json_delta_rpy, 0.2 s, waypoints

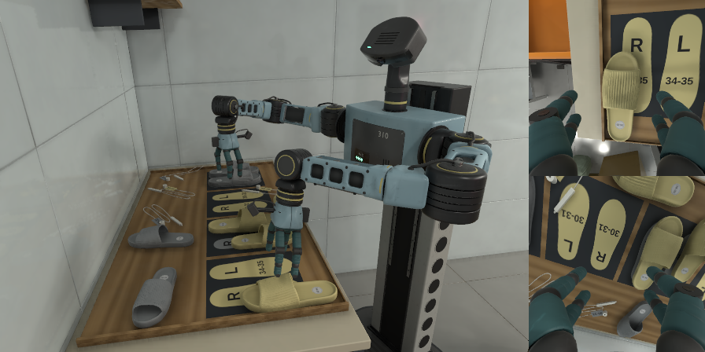R 426 -362 179, 1 -1 -100, 0 100 -1, 78, tips 19 -48 131, 19 47 131, -19 47 131, -19 -47 131. L 505 116 129, 20 6 -98, -34 -93 -13, 104, tips 19 60 131, 19 -60 131, -19 -60 131, -19 59 131. Base. Camera 852 701 599, -44 -82 -37, -88 48 -3

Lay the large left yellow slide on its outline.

{"right": {"position": {"x": -18.9, "y": 80.0, "z": 14.2}, "rotation": {"roll": 0.5, "pitch": 0.2, "yaw": 5.8}, "thumb": {"thumb_x": 0.0, "thumb_y": -0.6, "thumb_z": -0.1}, "index": {"index_x": 0.0, "index_y": -0.4, "index_z": 0.0}, "middle": {"middle_x": 0.0, "middle_y": 0.2, "middle_z": 0.0}, "ring": {"ring_x": 0.0, "ring_y": -0.8, "ring_z": -0.1}}, "left": {"position": {"x": 0.3, "y": 0.1, "z": 0.1}, "thumb": {"thumb_x": 0.0, "thumb_y": 0.0, "thumb_z": -0.4}, "index": {"index_x": 0.0, "index_y": 0.1, "index_z": -0.5}, "middle": {"middle_x": 0.0, "middle_y": 0.1, "middle_z": -0.5}, "ring": {"ring_x": 0.0, "ring_y": 0.6, "ring_z": -0.3}}}
